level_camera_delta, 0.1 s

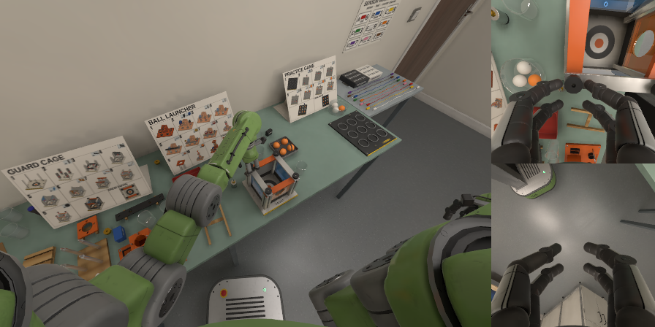R 600 539 166, 0 100 0, 31 0 95, 32, tips 18 -24 146, 18 24 147, -18 24 147, -18 -24 147. L 4 675 464, 0 100 0, 55 0 -84, 31, tips 18 24 147, 18 -24 146, -18 -23 146, -18 23 146. Base. Camera 846, 0 81 58, 100 0 0

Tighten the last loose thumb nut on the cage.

R500500500500500500501t500500500i500500500m500500500r500500500 L506500494499443500501t500500500i500500500m500500500r500500500 B500500500
